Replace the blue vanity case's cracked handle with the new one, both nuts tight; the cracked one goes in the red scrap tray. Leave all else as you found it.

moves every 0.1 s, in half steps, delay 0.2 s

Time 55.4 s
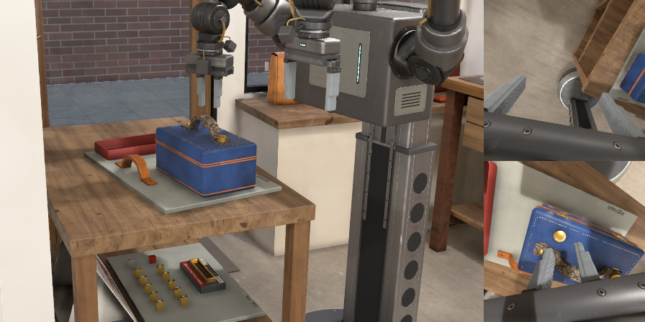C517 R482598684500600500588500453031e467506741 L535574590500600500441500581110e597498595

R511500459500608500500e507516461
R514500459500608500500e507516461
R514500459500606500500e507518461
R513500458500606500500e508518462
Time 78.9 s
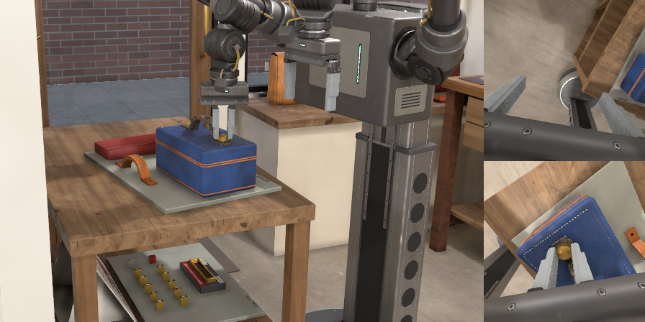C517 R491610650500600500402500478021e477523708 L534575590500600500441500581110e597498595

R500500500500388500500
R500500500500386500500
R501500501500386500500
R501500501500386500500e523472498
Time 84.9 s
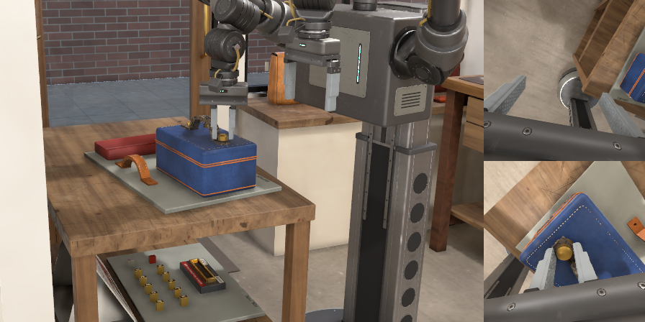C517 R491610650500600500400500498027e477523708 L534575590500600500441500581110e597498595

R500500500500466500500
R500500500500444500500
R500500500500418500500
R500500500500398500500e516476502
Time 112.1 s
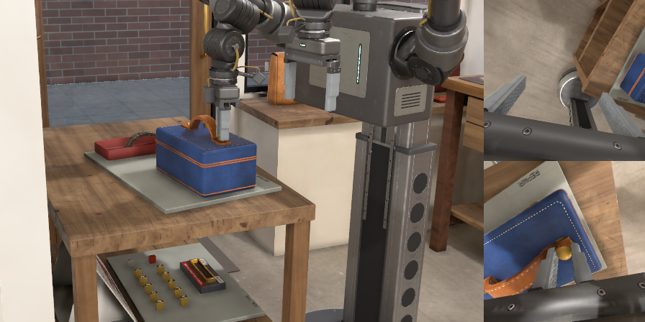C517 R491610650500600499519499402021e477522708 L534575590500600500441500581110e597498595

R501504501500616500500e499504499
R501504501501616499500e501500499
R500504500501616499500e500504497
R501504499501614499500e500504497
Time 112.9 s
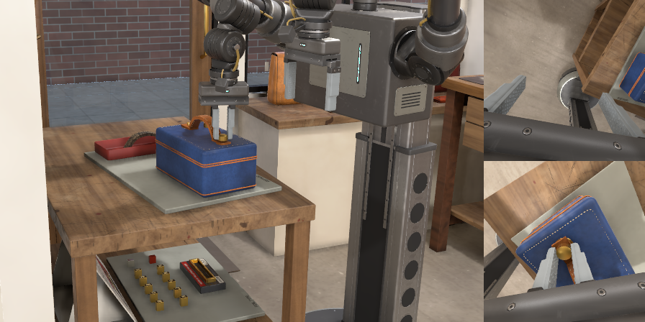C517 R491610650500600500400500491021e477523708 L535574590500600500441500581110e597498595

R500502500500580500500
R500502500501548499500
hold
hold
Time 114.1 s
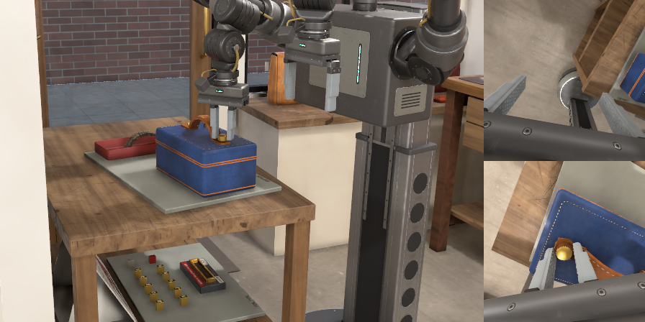C517 R491610650500600500404500528027e476524708 L534575590500600500441500581110e597498595

R500500500499388501500
R500500500500386500500e520474501
R500500500500386500500
R500498500500388500500
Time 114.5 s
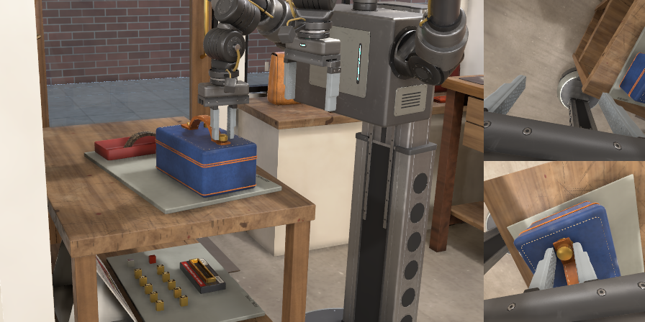C517 R491610650500600500414500450027e479519709 L534575590500600500441500581110e597498595

R501498501500388500500
R499500501499386501500e524472499
R499500501499388501500
R500498500500388500500e516484499
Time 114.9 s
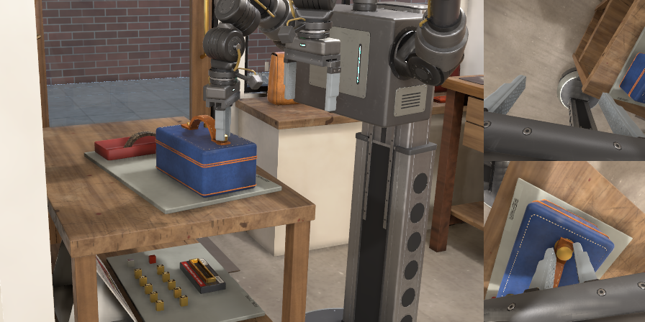C517 R491610650500600500480500402027e483514708 L534575590500600500441500581110e597498596

R503500500500386500500
R500500500500386500500e500498500
R499500501500388500500
R499500501500388500500e499502501
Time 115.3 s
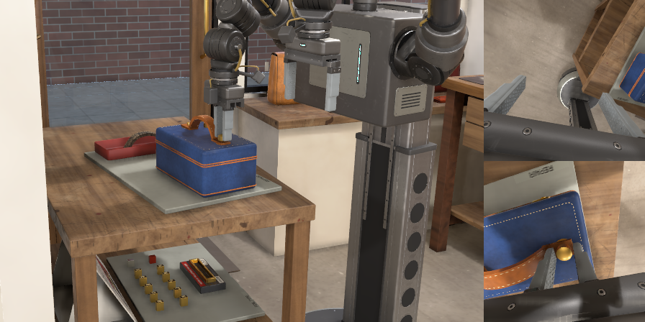C517 R491610650500600500551500414027e488510708 L535575590500600500441500581110e597498595

R500500500500388500500e494506503
R500500500499388499500
R500500500500388500500e500498500
R500500500499386501500e497502500
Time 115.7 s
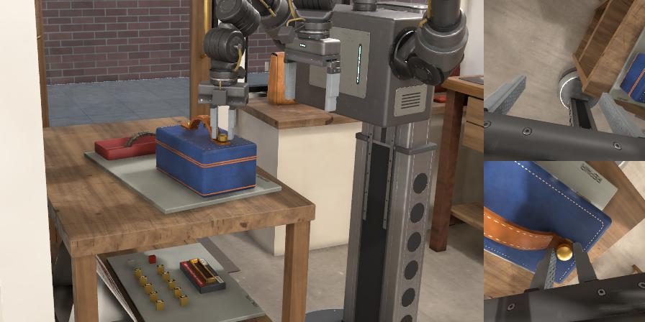C517 R491610650500600500599500490027e487510708 L534575590500600500441500581110e597498595

R500500500500388500500e497502500
R500500500500388500500e499500501
R500500500500388500500e499500501
R501500501500402500500e500500500
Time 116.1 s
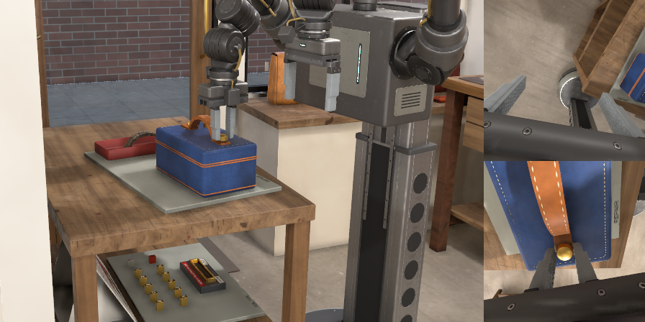C517 R491610650500600500581500559027e487510708 L534575590500600500441500581110e597498595

R501500501500422500500
R500500500500454500500
hold
hold
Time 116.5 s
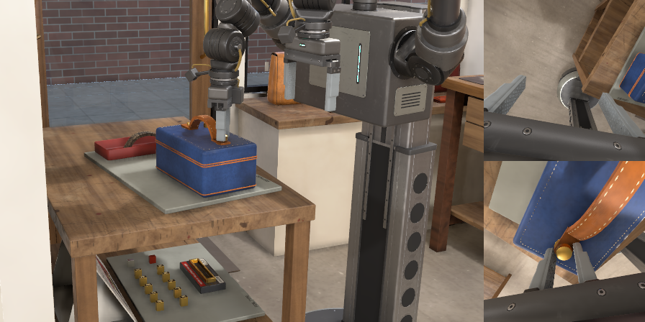C517 R491610650500600500518500598027e487510708 L534575590500600500441500581110e597498595

hold
R499498501500506500487
R500498500500514500500
R501500501500532500500
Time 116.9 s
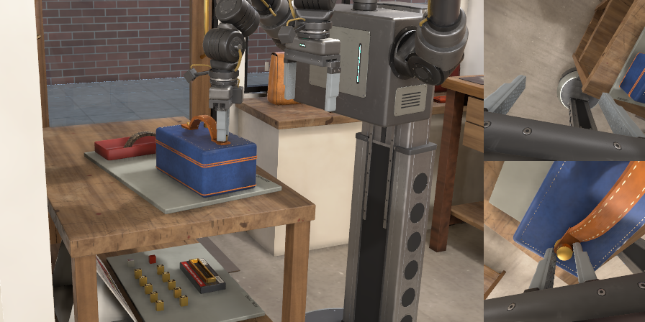C517 R491610650500600500516500599027e488509708 L534575590500600500441500581110e597498595

R501500501500554500500
R500500500500580500500
R500500500500600500500
R500500500500610500492
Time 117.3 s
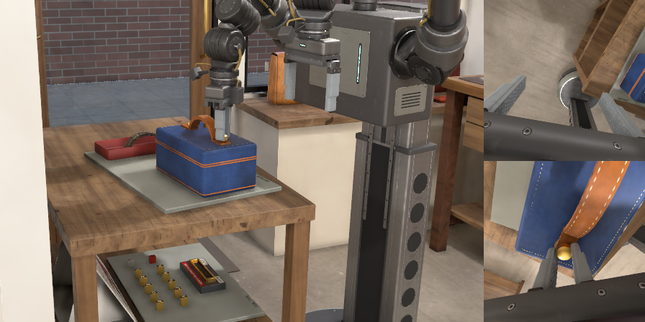C517 R491610650500600500545500589021e486511708 L534575590500600500441500581110e597498595

R500500500500614500500
R500500500500612500500
R500500500500612500500
R500500500499612499500
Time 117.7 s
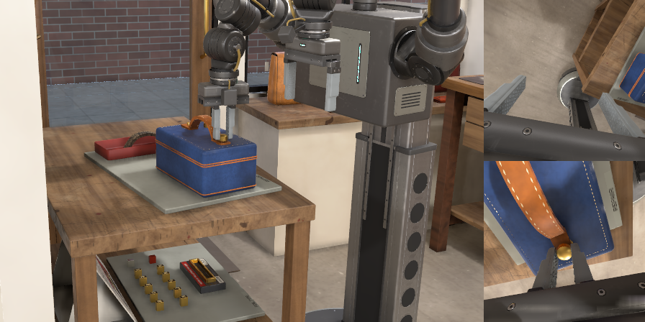C517 R491610650500600500596500529021e482516708 L534575590500600500441500581110e597498595

R500500500499612499500e484520501
R500500500500612500500
R500500500500612500500
R500500500500612500500e497508500
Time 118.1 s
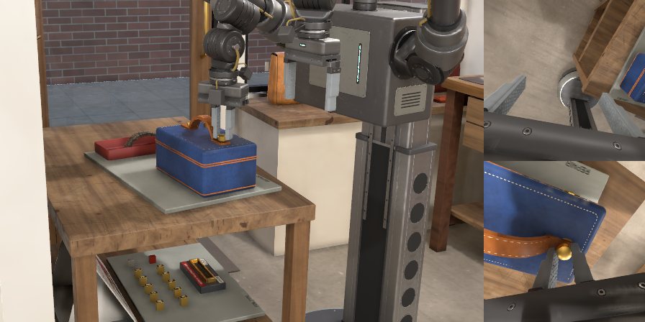C517 R491610650500600500591500458021e478521708 L534575590500600500441500581110e597498595

R500500500500610500500e506494500
R500500500500612500500e503496500
R500500500500612500500e501498499
R500500500500610500500e499502499
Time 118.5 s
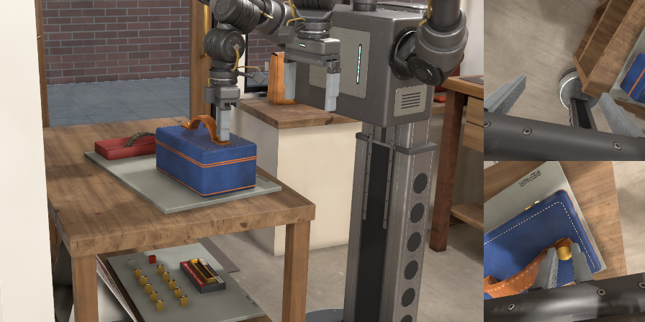C517 R491610650500600500520500402021e477523708 L535575590500600500441500581110e597498596

R500500500500612500500e500500500
R500500500500614500500e500500500
R500500500500612500500e503496500
R500500500500612500500e500502500
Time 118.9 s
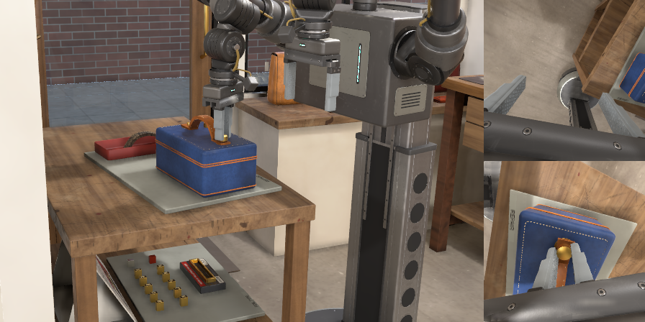C517 R491610650500600500442500419021e477523708 L534575590500600500441500581110e597498595

R500500500500612500500e500500500
R500500500499612499500e497504500
R500500500499610499500e497502500
R500500500499598499500e499500501
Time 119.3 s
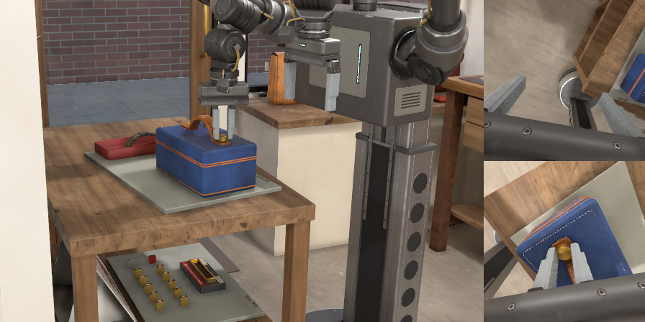C517 R491610650500600500402500478021e477523708 L534575590500600500441500581110e597498595

R500500500500578500500
R500500500500544500500
R500500500500516500500
hold
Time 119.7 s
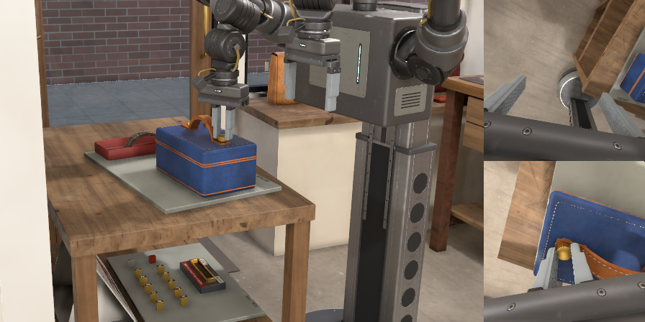C517 R491610650500600500414500550021e477523708 L534575590500600500441500581110e597498595

hold
R500500500500494500510
R500500500500486500506
R500500500500466500500
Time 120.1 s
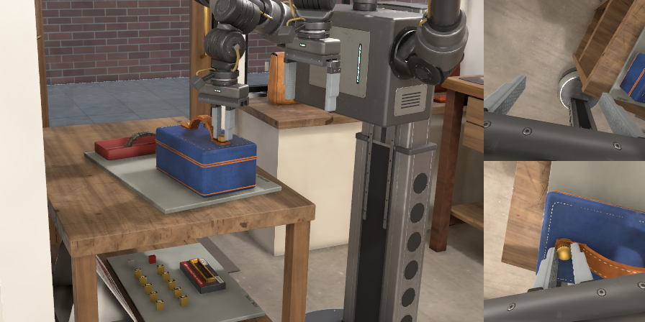C517 R491610650500600500415500553021e476524708 L534575590500600500441500581110e597498595

R501498501500444500500
R501498501500418500500e511478503
R500500500500400500500
R500500500500390500500
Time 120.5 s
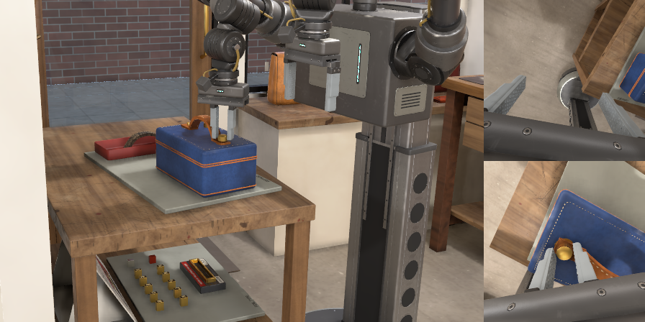C517 R491610650500600500405500531027e477523708 L534575590500600500441500581110e597498595

R500500500500386500500e518474502
R500498500500386500500
R500498500500388500500
R501500501500388500500e521474499
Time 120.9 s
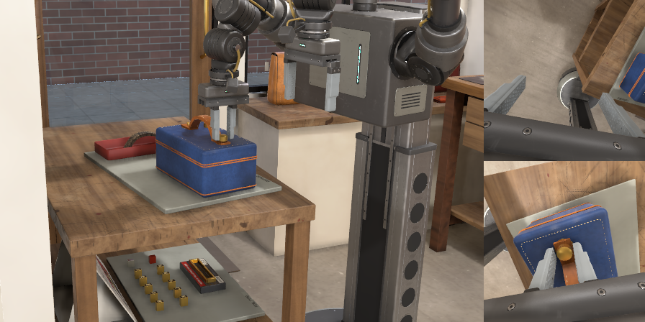C517 R491610650500600500417500445027e480518708 L534575590500600500441500581110e597498595

R500500503500386500500
R499500501500388500500
R500500500500388500500
R500498500499388501500e510490499
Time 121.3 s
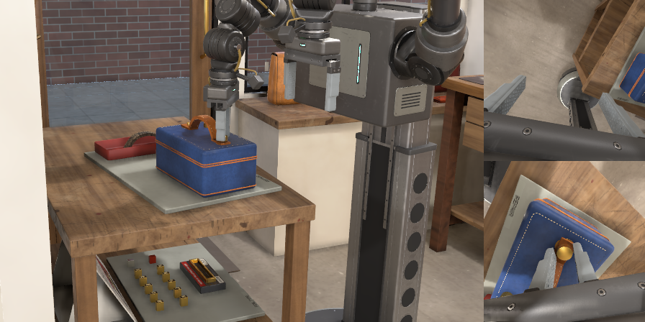C517 R491610650500600500485500401027e485512708 L534575590500600500441500581110e597498595

R500498500497386500500e499498501
R500500500500386500500e494504503
R499500501500386500500
R500500500500386500500e500500500
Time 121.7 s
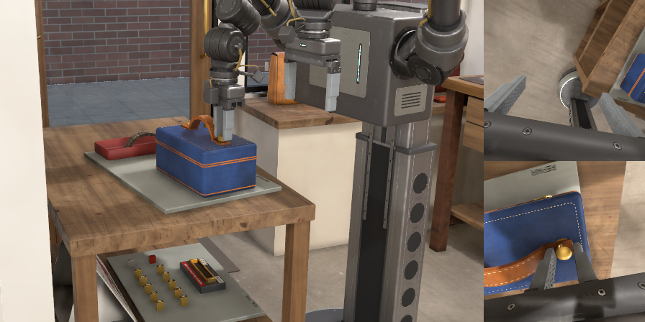C517 R491610650500600500563500423027e487510708 L535575590500600500441500581110e597498595

R500500500500386500500e499500501
R500500500500388500500e499500501
R500500500500386500500e496502501
R500500500500388500500
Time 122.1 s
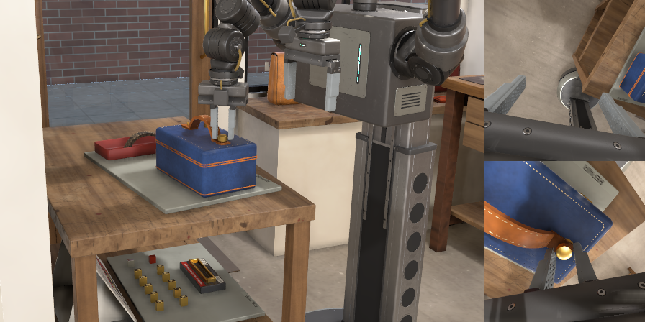C517 R491610650500600500599500485027e487510708 L534575590500600500441500581110e597498595

R500500500500386500500e501498501
R501498501500388500500e497502503
R500500500500390500500e497502503
R499500501500402500500e496502501
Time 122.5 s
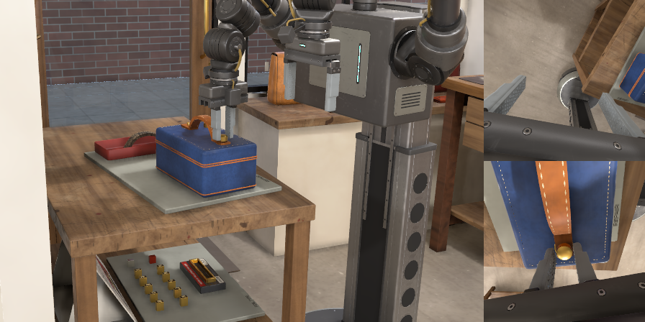C517 R491610650500600500577500564027e488510708 L534575590500600500441500581110e597498595

R500500500500420500500
R500500500500454500500
R501500501500484500500
hold
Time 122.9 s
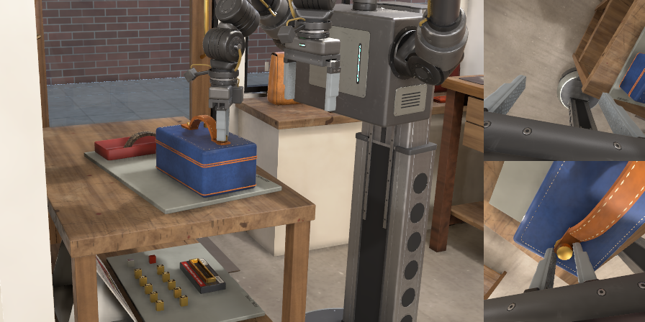C517 R491610650500600500512500599027e487510708 L534575590500600500441500581110e597498595

hold
R500500500500506500487
R500500500500514500500
R500500500500534500500
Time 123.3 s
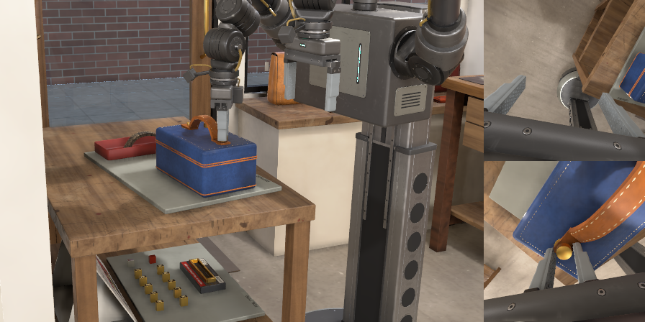C517 R491610650500600500509500600027e488510708 L534575590500600500441500581110e597498595

R500500500500556500500
R500500500500580500500
R500500500500600500492
R500500500500612500500
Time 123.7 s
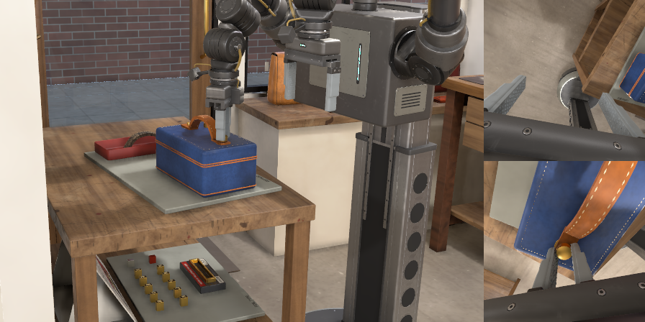C517 R491610650500600500540500592021e486511708 L534575590500600500441500581110e597498595

R500500500500612500500
R500500500500614500500
R501500501500614500500
R501500501499614499500
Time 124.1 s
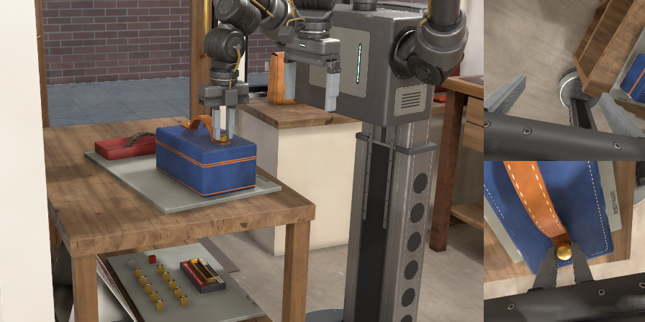C517 R491610650500600500594500534021e482516708 L534575590500600500441500581110e597498595

R501500501499612499500
R501500501500614500500e489520500
R501500501500614500500e499504499
R501500501501612499500e500500500
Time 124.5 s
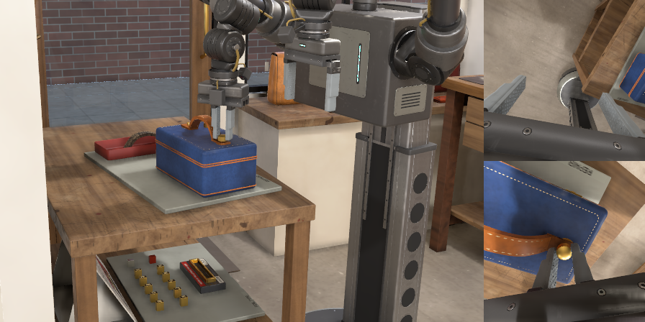C517 R491610650500600500592500462021e477522708 L534575590500600500441500581110e597498595

R501500501501614499500e501498499
R501500501500612500500e500502500
R501500501500614500500e501500499
R501500501500612500500e500502500
